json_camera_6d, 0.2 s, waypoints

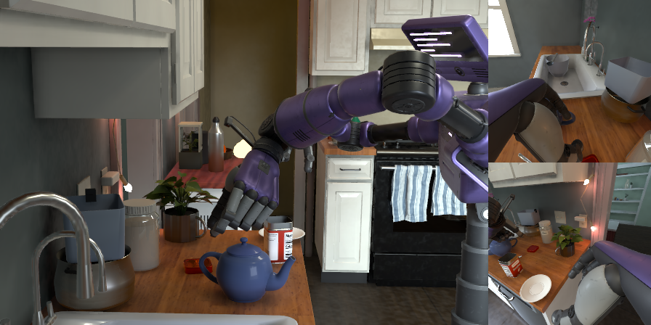R 163 16 2191, 11 88 -45, -98 3 -19, 62, tips 26 21 217, 26 143 220, 11 76 130, -17 70 116, -37 68 104. L -79 170 1639, -57 81 9, -12 -19 97, 37, tips 26 -37 211, 27 -124 210, 11 -76 130, -17 -70 115, -37 -69 104. Camera 608, 1 -98 -18
{"right": {"position": [0.163, 0.016, 2.191], "rotation": [0.156, -0.466, -0.871, -0.981, 0.029, -0.191], "gripper": 0.062, "thumb": [0.026, 0.021, 0.217], "index": [0.026, 0.143, 0.220], "middle": [0.011, 0.076, 0.130], "ring": [-0.017, 0.070, 0.116], "little": [-0.037, 0.068, 0.104]}, "left": {"position": [-0.079, 0.170, 1.639], "rotation": [-0.809, -0.550, -0.207, -0.121, -0.188, 0.975], "gripper": 0.037, "thumb": [0.026, -0.037, 0.211], "index": [0.027, -0.124, 0.210], "middle": [0.011, -0.076, 0.130], "ring": [-0.017, -0.070, 0.115], "little": [-0.037, -0.069, 0.104]}}

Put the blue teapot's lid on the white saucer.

{"right": {"position": [0.163, 0.017, 2.192], "rotation": [0.151, -0.471, -0.869, -0.982, 0.027, -0.186], "gripper": 0.062, "thumb": [0.026, 0.020, 0.218], "index": [0.026, 0.143, 0.220], "middle": [0.010, 0.076, 0.130], "ring": [-0.017, 0.070, 0.115], "little": [-0.037, 0.069, 0.103]}, "left": {"position": [-0.029, 0.145, 1.553], "rotation": [-0.821, -0.543, -0.174, -0.090, -0.178, 0.980], "gripper": 0.026, "thumb": [0.029, -0.046, 0.201], "index": [0.029, -0.113, 0.198], "middle": [0.011, -0.076, 0.129], "ring": [-0.017, -0.070, 0.115], "little": [-0.037, -0.069, 0.103]}}
